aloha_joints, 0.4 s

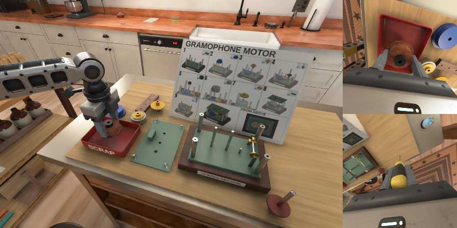R joints 127 65 -99 94 -73 113 -134, 403 -366 325, 2 -1 -100, -25 -97 1, 29. L joints 79 69 -85 106 85 -86 -53, 413 338 75, 0 0 -100, 100 1 0, 60. Torso joints 486. Base. Head 18 41. Camera 120 27 457, 72 24 -66, 31 -95 0
[1.371, 1.211, -1.478, 1.851, 1.479, -1.501, -0.917, 0.54, 2.218, 1.137, -1.725, 1.642, -1.277, 1.971, -2.346, 0.26, 0.486, 0.000, 0.000, 0.000, 0.317, 0.715]

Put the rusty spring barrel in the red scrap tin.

[1.301, 1.196, -1.503, 1.827, 1.430, -1.421, -0.918, 0.45, 2.219, 1.138, -1.725, 1.643, -1.277, 1.972, -2.346, 0.17, 0.486, 0.000, 0.000, 0.000, 0.318, 0.715]
